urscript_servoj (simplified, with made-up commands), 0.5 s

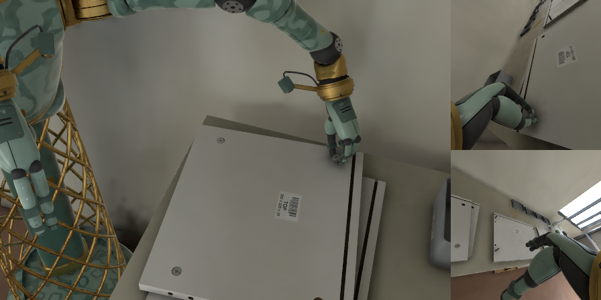R joints 148 3 58 98 110 59 -97, 400 17 280, 0 0 -100, 100 0 0, 81, tips 13 -10 103, 18 89 104, 3 90 105. L joints 112 48 -42 66 -95 51 65, 344 522 49, 0 0 -100, -100 -5 0, 3, tips 13 -29 105, 13 -51 106, 5 -38 54. Torso joints 666. Camera 832 37 754, -61 32 -73, 44 90 2
right: servoj([2.5819, 0.0595, 1.0186, 1.7055, 1.9136, 1.0268, -1.6939])
right: rq_move(0)
right: set_thumb([0.013, -0.010, 0.103])
right: set_index([0.018, 0.089, 0.104])
right: set_middle([0.003, 0.090, 0.105])
left: servoj([1.9535, 0.8295, -0.7311, 1.1533, -1.6501, 0.8840, 1.1425])
left: rq_move(245)
left: set_thumb([0.013, -0.029, 0.105])
left: set_index([0.013, -0.051, 0.106])
left: set_middle([0.005, -0.038, 0.054])
set_torso([0.666])

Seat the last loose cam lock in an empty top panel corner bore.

right: servoj([2.5800, 0.0572, 1.0188, 1.7015, 1.9144, 1.0278, -1.6957])
left: servoj([1.9474, 0.8305, -0.7278, 1.1475, -1.6516, 0.8841, 1.1467])
left: rq_move(231)
left: set_thumb([0.013, -0.025, 0.105])
left: set_index([0.012, -0.055, 0.106])
left: set_middle([0.005, -0.037, 0.054])
